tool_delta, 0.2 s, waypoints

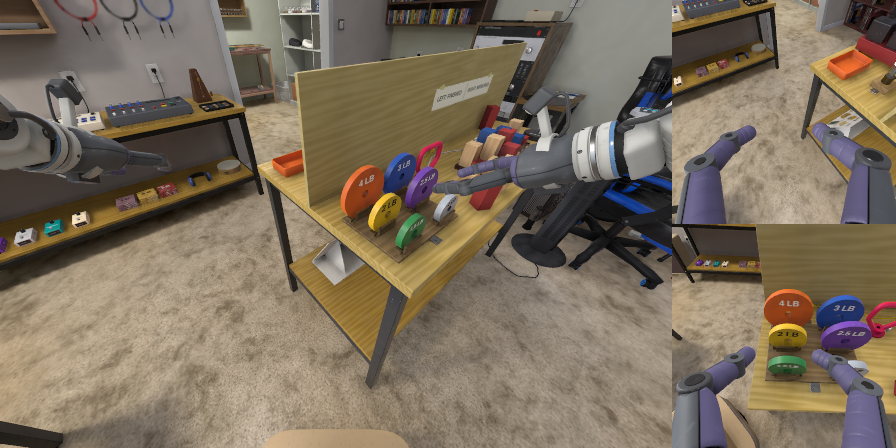R 200 203 343, -53 57 62, 76 1 65, 60, tips 0 -39 146, 0 38 147. L -349 202 380, -14 59 79, 98 0 17, 60, tips 0 39 146, 0 -38 147. Base. Head 0 41. Camera 422, 0 66 75, 100 0 0

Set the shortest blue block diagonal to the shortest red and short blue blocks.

R501500501499500501501t500500500i500499500 L500499501500500500501t500500500i500500500 B509563447
